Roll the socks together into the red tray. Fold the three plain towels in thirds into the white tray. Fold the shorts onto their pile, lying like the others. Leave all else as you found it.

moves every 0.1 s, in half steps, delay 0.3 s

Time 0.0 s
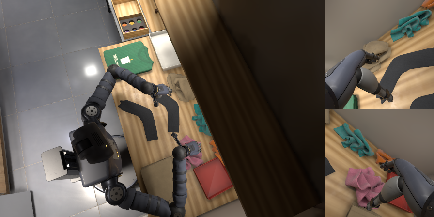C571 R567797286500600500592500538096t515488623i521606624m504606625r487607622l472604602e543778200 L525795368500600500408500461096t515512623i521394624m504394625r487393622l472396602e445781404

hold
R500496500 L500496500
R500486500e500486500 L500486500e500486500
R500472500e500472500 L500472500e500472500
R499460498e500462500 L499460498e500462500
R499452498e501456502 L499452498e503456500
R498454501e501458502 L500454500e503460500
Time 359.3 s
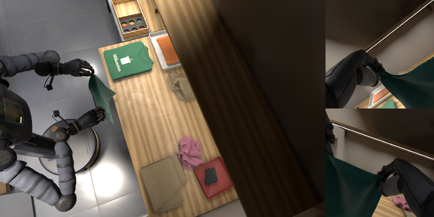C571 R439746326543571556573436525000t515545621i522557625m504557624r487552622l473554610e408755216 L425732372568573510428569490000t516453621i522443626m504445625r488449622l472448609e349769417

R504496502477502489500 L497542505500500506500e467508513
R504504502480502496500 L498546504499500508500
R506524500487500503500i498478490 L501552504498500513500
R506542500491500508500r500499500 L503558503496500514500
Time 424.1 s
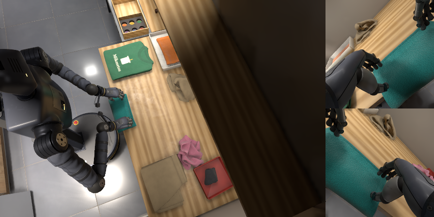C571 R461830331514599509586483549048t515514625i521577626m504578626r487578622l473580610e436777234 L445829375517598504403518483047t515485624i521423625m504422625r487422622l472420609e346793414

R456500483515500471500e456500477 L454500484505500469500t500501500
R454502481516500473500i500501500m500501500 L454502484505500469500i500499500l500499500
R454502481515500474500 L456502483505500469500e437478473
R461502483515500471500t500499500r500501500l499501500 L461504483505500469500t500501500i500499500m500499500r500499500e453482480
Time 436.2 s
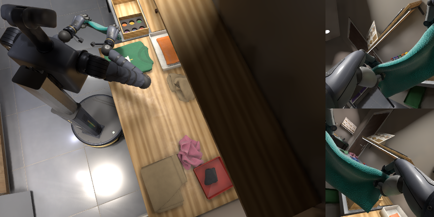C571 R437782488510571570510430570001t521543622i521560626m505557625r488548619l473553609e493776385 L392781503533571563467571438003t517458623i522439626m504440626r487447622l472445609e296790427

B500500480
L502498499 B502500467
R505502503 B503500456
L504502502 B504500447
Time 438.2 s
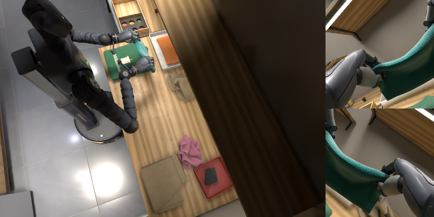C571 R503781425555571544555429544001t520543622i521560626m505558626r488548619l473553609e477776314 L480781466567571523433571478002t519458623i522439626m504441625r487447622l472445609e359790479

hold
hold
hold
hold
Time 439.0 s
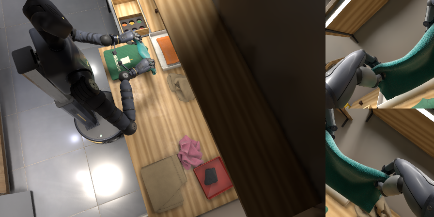C571 R504781422556571543556429543001t520543622i521560626m505558626r488548619l473553609e474776311 L482781464568571521433571479002t519458623i522439626m504441625r487447622l472445609e363790480

hold
hold
R507496508 L508496509
R514494517500502500500 L516494518500502500500
R525490529 L528492532
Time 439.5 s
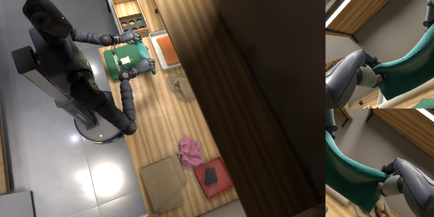C571 R504781422556571543556429543001t520543622i521560626m505558626r488548619l473553609e474776311 L482781464568571521433571479002t519458623i522439626m504441625r487447622l472445609e363790480

R533488538498502501500 L538490541498502501500
R539486545498504501500 L545486548498504501500
R542484548500504503500e526498557 L548482551500504503500
R543482550500504503500e529494557 L549482556500504503500t499484493i499514495m500506498
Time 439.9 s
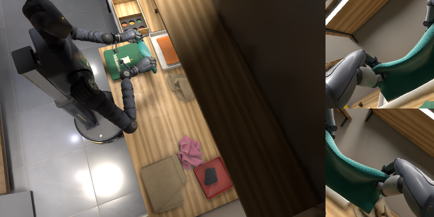C571 R507780425557571542557429542001t520543622i521560626m505558626r488548619l473553609e476777315 L485780468568571521432571480002t519458623i522439626m504441625r487447622l472445609e365789483

R543482550500504500500e524494558 L550484554500504500500
R543484550500504500500e520492557 L549484553500504500500
R542484548498504501500 L549484553498504501500t499486494m501505498
R542482548498504501500 L547484554500504503500t499482492i499516495m501506498
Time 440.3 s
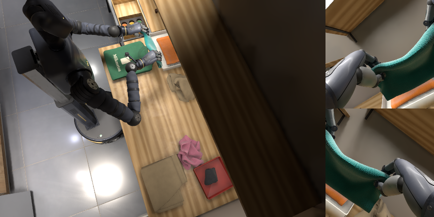C571 R516777436556572540559431542001t520543622i521560626m505558626r488548619l473553609e481777327 L495777479567572519430569481002t519458623i522439626m504442625r487447622l472445609e374783492

R543482550498504501500 L547484554500504503500t499484493i499514495m501505498
R543482550501504502500 L549482553500504500500t499479490i498517493m500507497
R543484550501504502500e516480555 L550484554500504500500t500475488i498519493m500508497r500501500l500501500
R544484547498504501500 L550484554498504501500t501471485i498521491m500509496
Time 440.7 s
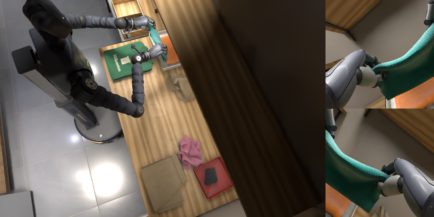C571 R525774447557573538561432541001t520543622i521560626m505558626r488548619l473553609e485775339 L506774490566573516429568483002t519458623i522439626m504442625r487447622l472445609e381776499

R544482547498504501500 L549484553498504501500t502468482i499523490m501510496
R539484545500504500500 L543484550500504500500t503465478i499526488m501511494
R534486539500504500500 L538486544m501511495r500501500
R526488530 L529488533501502502500
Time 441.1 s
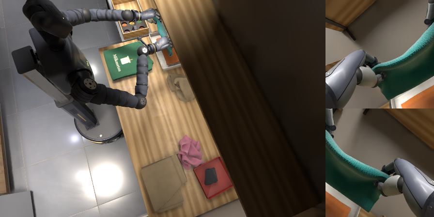C571 R535770457557574536563433539001t520543622i521560626m505558626r488548619l473553609e488771351 L517770502566574514428568485001t518458623i520440626m503442625r487447622l472445609e390768505

R517492520 L521492521t501471484i499523490m501509496
R508496509 L511496512t500478490i498519493m501507497l501501500
Lt498485494i498515495m501505498
hold
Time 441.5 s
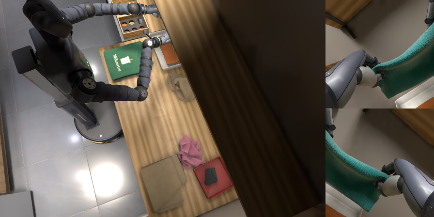C571 R542767466558574534564433538001t519543622i521560626m505558626r488548619l473553609e489767362 L525768512566574512427567487000t519457622i522440626m503443625r487448622l472446609e396760508

Lr500501500
hold
hold
hold
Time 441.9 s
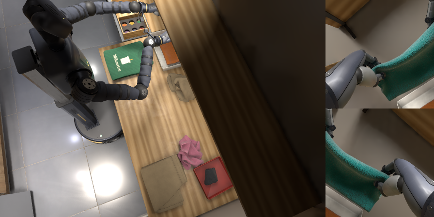C571 R543767468558574534564433538001t519543622i521560626m505558626r488548619l473553609e489766363 L527767513566574512427567487001t519457623i521439627m503443625r487448622l473447609e398758509

L500498497
hold
hold
hold
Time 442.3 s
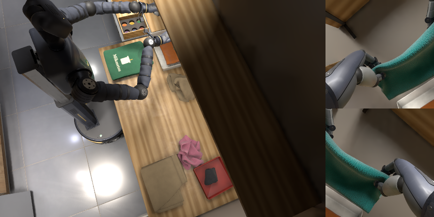C571 R543767468558574534564433538001t519543622i521560626m505558626r488548619l473553609e489766363 L527767513566574512427567487001t519457623i521439627m503443625r487449622l473447609e398758509

R500500500
R500506500e504502499 L500508500e500500506
R500520500e504516499 L500520500e500512506
R502534499e501534502 L498534501e500532503
R500548500e498544501 L500546500e499544498
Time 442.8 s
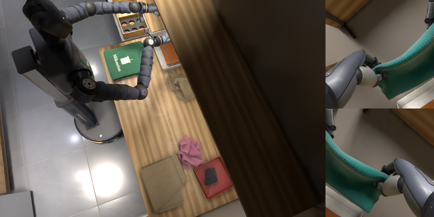C571 R543767468558574534564433538001t519543622i521560626m505558626r488548619l473553609e489766363 L527767513566574512427567487001t519457623i521439627m503443625r487449622l473447609e398758509

R500552500e497546500 L500554500e499548496
R499546498e497542500 L499548498e500544497
R499540498e498540501 L499540498e500540500
R499538498e501540502 L499536498e500538500
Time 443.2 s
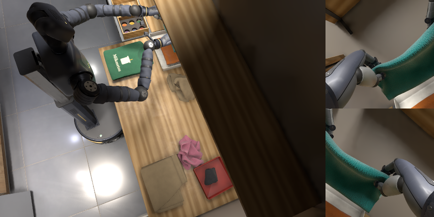C571 R543776468558574534564433538001t519543622i521560626m505558626r488548619l473553609e489772363 L527776513566574512427567487001t519457623i521439627m503443625r487449622l473447609e398764509

R500540500e501540502 L500538500e501540502
R500542500e501540502 L500540500e500542500
R500538500e501540502 L500538500e500540500
R502538499e500540503 L500538500e500540500
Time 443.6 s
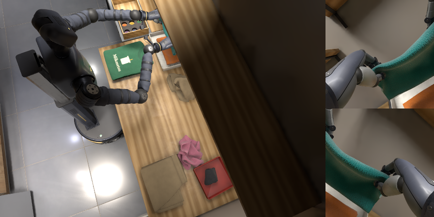C571 R543784467558574534564433538001t519543622i521560626m505558626r488548619l473553609e489781363 L527784513566574512427567487001t519457623i521439627m503443625r487449622l473447609e398773509

R500538500e500540503 L500538500e500540500
R499536498e501538502 L500536500e500538503
R499526498e504534502 L499526498e501532504
L499510498e501516504
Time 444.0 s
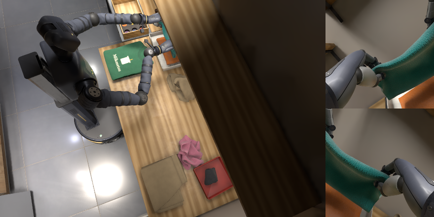C571 R543794467558574534564433538001t519543622i521560626m505558626r488548619l473553609e489790363 L527794513566574512427567487001t519457623i521439627m503443625r487449622l473447609e398782509

R500500500 Le501504502
hold
hold
hold
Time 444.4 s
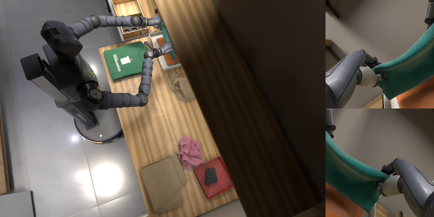C571 R543799467558574534564433538001t519543622i521560626m505558626r488548619l473553609e490797363 L527798513566574512427567487001t519457623i521439627m503443625r487449622l473447609e398789509

hold
R508502503 L510502505498500501500
R519502507500502503500 L521502508
R535504512498502504500 L533504514498500501500
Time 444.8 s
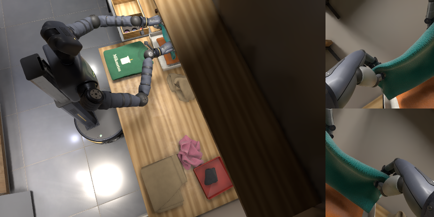C571 R543798468558574534564433538001t519543622i521560626m505558626r488548619l473553609e490797363 L527798513566574512427567487001t519457623i521439627m503443625r487449622l473447609e398789509

R543508516498500504500 L543510518500500503500
R547514517498500504500 L547514520498500504500
R546520516 L546518519498500504500
R540522515498500504500 L541522517501500504500
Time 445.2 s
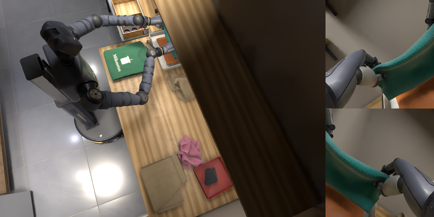C571 R549799470557576533565434538001t519543622i521560626m505558626r488548619l473553609e490795365 L532799515565575511426566486001t519457623i521439627m503443625r487449622l473447609e402787509

R536526514 L536526517500500506500
R532534512497500505500 L532534515498500507500
R529544509495500507500 L526542512498500507500
R517546507495500510500e497488521 L517546507499500508500
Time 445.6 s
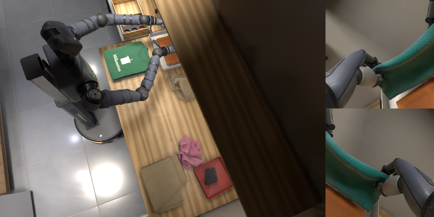C571 R558804473554578532567437539001t519543622i521560626m505558626r488548619l473553609e490791371 L541804519562578511424563486001t519458623i521439627m503444625r487449622l473447609e412781507

R503546500495502510500e496496511 L504544502499500511500
R483540493494500511500t502535479 L485540495499500514500
R467540486492500512500 L467540486499500514500
R460536485492500512500i498473488 L460538485496500514500
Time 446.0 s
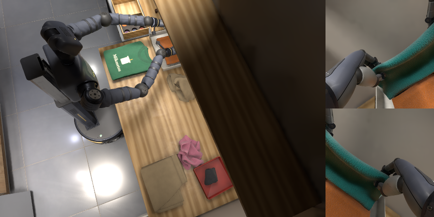C571 R563813475550582529571442541001t520542622i521560626m505558626r488548619l473553609e489789376 L546813521557581510420558485001t519458623i521440626m503444625r487449622l473447609e420775504

R460536485493500514500 L461536486496500514500
R466532485495500512500 L466532485498500513500t499479491i499517494m501506498
R470530487495500510500l500499500 L468528485499500511500t499480491
R476522491495500507500 L475522490499500508500t498483493i499515495m501505498
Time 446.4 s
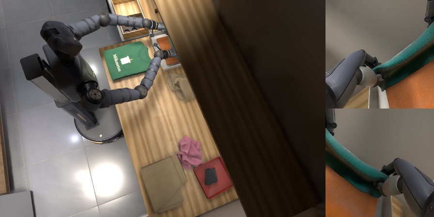C571 R556822473543587525575451544001t519542623i521560626m505557625r488548619l473553609e488792374 L539822518549587508414549484001t519458623i521440626m503444625r487449622l473447609e417777505

R483514493497500505500 L483514493500500506500t498483493l500501500
R492506497 L492508497
R497502497498500501500
hold
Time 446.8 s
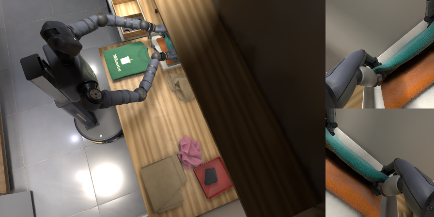C571 R550827470537590522578457545001t519542623i521559626m505557625r488548619l473553609e487796371 L533827516543590507411544484001t519458624i522440626m504444625r487449622l473447609e412780507

R500500500
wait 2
R496500498 L496500498
R490500495 L489500496
R485500492 L483500493500500503500
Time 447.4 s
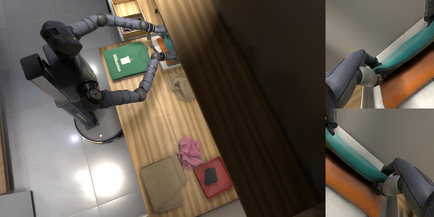C571 R549828470536591521579458546001t519542623i521559626m505557625r488548619l473552609e487796371 L532828516542591507411542484001t519459624i522440627m504444625r487449622l473448609e412780507

R479500492498500501500 L479500492
R478500490 L478500490
R478500490500500503500e501504486 L476500491498500501500
R482500492e504502489 L481498493
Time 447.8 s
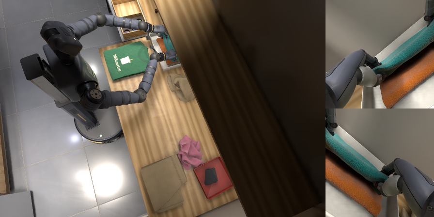C571 R546828469536591521578458546001t519542623i521559626m505557625r488548619l473552609e486797370 L530828515541591507411542484001t519459624i522440627m504444625r487449622l473448609e410781508

R488500495 L488500495
R495502497498502501500 L495500497501500502500
R499500498 L499498498
hold
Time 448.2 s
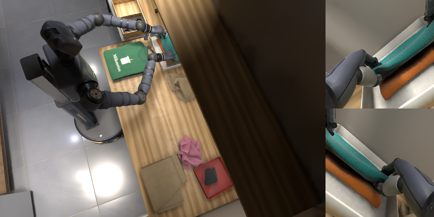C571 R542828467535591521579459546001t519542623i521559626m505557625r488548619l473552609e486799367 L525828513540591507410541483001t519459624i522440627m504444625r487449622l473448609e405782510

hold
hold
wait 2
R500504500 L500504500
R500508500 L500508500
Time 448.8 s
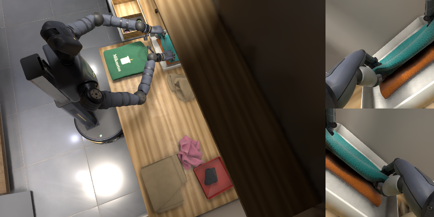C571 R542828467535592520579460545001t519542623i521559626m505557625r488548619l473552609e486799367 L525828513540591507410541484001t519459624i522440627m504444625r487449622l473448609e404783510

R500510500 L500510500
R500510500t502535479 L500508500
R499506498t500528486i499479492m500490496r500502501l499502500 Lt497487495i498512496m500503499r500499500l500498500
Rt497508497i499491497m500497499r499508502l499507500 L499502498498500501500t496499499i499505498m500499500r500494500l500494500
R500500500498500501500t495495501i499499499m500502500r499511502 L499500498t496506500i499501499m500497500r500491500l499491500
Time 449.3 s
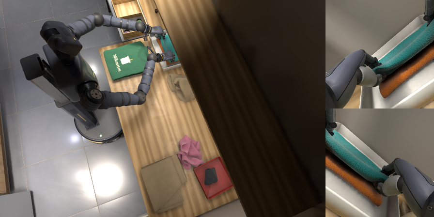C571 R542829467535592520579460545001t519542623i521559626m505557625r488548619l473552609e486799367 L525829513540591507410541484001t519459624i522440627m504444625r487449622l473448609e405783509

R500498500t494493501i498500499m500503500r500509502l500507500 L498498501500500503500t496507501m501497500l500494500
R499496498500500503500t494490501i499502499m500506500r500507501l500507500 L498496501t496509500i499498499m501494500r500493500l500493500
R499496498 L499496498500500503500t497507500
R499496498498500501500t497492500i499506500m500505500r500505500l500505500 L499498498t498508499i500494499m500495500r500495500l500494500
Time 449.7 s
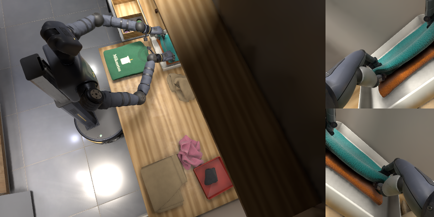C571 R541830466535592520580460546005t519539624i522560626m504557625r487555621l472558609e486800367 L525830512540592506410540483005t518462624i521440626m504443625r487444621l473442609e405783509

Rt500496500i500504500r500504500l500504500 L499498498t500504500
R498498501498498501500t501497500i500505500m500504500r500505500l500505500 L499498498500500503500t501503500i500495500m500496500r500495500l500495500
R497498500m500504500r500504500l500504500 L499498498t501503500i500495500m500495500r500495500l500495500
R497498497500500503500t501497500i500504500m500504500r500505500l500504500 L497498497i500496501
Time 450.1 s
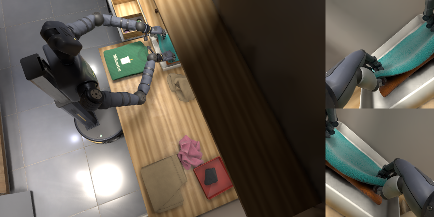C571 R541829466533592519580462546019t514529625i520563625m504564625r487563622l472565609e486799367 L525829512538592506409538483019t514471624i521437625m504437625r487437621l473435609e405782510

R495498497m500503500l500503500 L495498497500500503500t500503500i500496500m500496500r500496500l500496500
R494498500498500501500t500496500i500504500m500504500r500504500l500504500 L494498500t500503500i500497500m500497500r500497500l500497500
R494498500497500503500t500497500r500503500 L494498500t500504500i500496500m500496500r500496500l500496500
R496498498t500496500i500504500m500504500r500504500l500504500 L495500497498500501500m500497500r500496500l500497500
